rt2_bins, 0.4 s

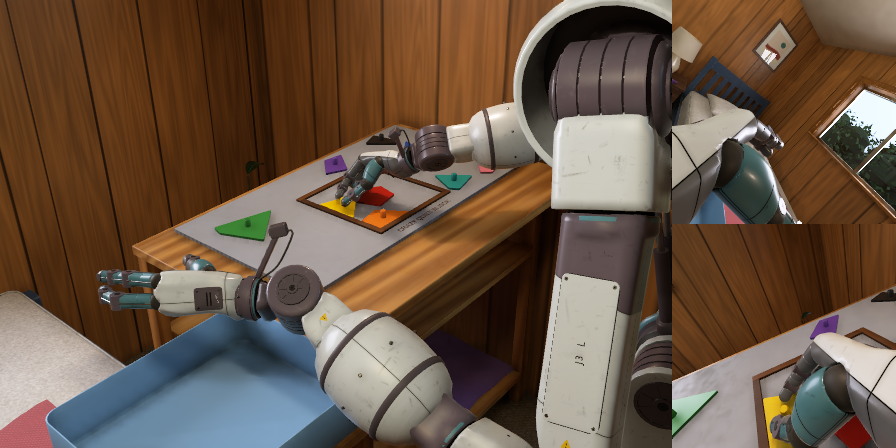R 718 -316 40, 46 59 -66, 76 -65 -5, 10, tips 21 36 153, 23 78 155, 9 55 81. L 632 385 238, 95 -26 -18, -29 -94 -16, 119, tips 21 14 152, 30 -130 154, 6 -130 154. Base. Camera -173 1083 865, 48 -73 -48, -85 -53 -4

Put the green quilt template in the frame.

0 138 141 153 129 127 127 225 128 128 128 128 128 128 128 128 132 128 128 128 128 128 128 0 128 128 128 128 128 128 128 128 128 128 128 128
